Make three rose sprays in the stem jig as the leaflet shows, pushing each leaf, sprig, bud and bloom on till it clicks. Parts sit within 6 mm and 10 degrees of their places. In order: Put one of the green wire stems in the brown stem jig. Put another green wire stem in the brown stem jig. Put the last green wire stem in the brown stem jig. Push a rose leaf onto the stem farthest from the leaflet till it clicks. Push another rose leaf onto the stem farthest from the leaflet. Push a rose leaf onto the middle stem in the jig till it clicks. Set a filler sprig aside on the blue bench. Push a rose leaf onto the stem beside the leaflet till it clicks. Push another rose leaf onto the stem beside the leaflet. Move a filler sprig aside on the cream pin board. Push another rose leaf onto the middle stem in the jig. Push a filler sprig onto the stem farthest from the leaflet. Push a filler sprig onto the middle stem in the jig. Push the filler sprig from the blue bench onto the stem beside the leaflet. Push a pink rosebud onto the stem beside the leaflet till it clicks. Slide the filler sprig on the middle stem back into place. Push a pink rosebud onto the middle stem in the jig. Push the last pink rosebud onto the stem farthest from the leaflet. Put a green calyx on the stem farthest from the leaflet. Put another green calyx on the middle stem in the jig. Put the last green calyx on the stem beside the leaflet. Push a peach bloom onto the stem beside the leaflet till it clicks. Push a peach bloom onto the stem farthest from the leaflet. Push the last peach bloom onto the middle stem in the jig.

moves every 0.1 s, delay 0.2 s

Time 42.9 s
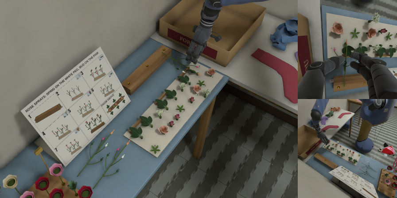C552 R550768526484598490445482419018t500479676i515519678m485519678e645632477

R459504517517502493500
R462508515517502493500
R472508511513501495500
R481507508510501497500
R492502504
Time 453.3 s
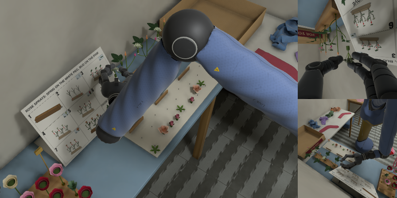C552 R465734478486512598401490487018t500476676i515522678m485510678e523623388

R501500525511497502500
R502499512506498501500
Rt500503499i500497499m500498499
Rm500499499
hold
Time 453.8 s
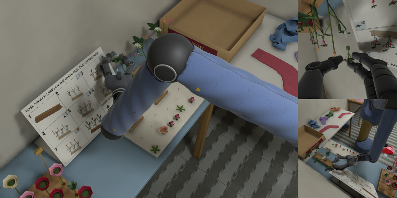C552 R465734487483498599402490483018t500476676i515522678m485510678e517635387

hold
hold
R501498500
hold
R502498500
R502498500
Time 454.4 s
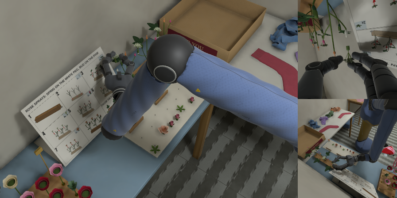C552 R465734487483498599402490483018t500476676i515522678m485511678e517636387

hold
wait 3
R501497499e499506500
Re501507500
Re503508501
Re504508501
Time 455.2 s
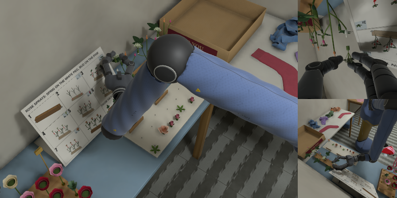C552 R465734488483498599402490483018t500476676i515522678m485511678e517636386

Re504508501
Re504508502
Re505509502
Re507510503
Re508510504
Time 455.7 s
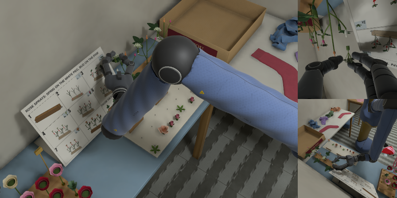C552 R465734487483498599402490483018t500476676i515522678m485511678e521637387

Re508510505
Re508510506
Re508511506
Re508512506
Re508512506
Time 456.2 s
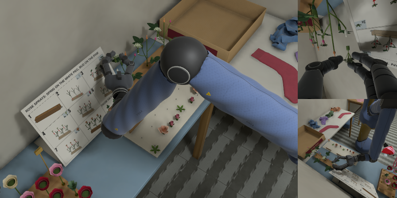C552 R465734487483498599402490483018t500476676i515522678m485511678e527639389

Re508512506
Re508512505
Re508512505
R502499500e506512505
Re504511504
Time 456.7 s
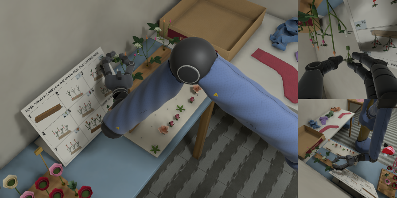C552 R465734487483498599402490483018t500476676i515522678m485511678e533642391

hold
Re500509503
hold
hold
R501498499
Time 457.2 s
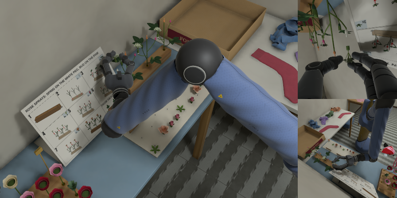C552 R465734488483498599402490483018t500476676i515522678m485511678e535644392

hold
hold
R502499499500500501500
R503499499500496501500
R503500500500490501500
R505501501499484502500e520489522
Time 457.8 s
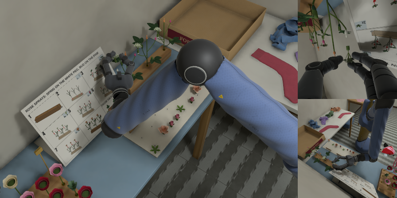C552 R465735487483497598402489483018t500476676i515522678m485511678e536643392

R507502501499480503500e532489541
R507502500499481503500m500498500e533492543
R505502500500485502500t500504499e529497540
R502500499500491501500t500503499e517501526
Rt500504499
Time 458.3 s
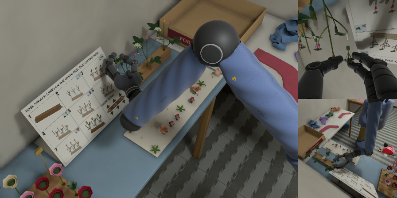C552 R466736488456497590411485456018t500476676i515522678m485511678e550637408

Rt500503499
hold
hold
hold
hold
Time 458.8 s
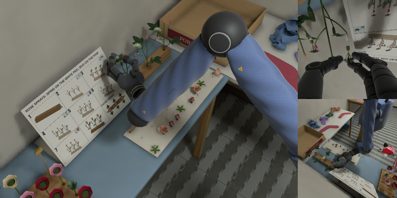C552 R466736488451497587414485451018t500476676i515522678m485511678e552637411

R502498498
hold
hold
hold
R502499497501500499500
R502500494501500498500
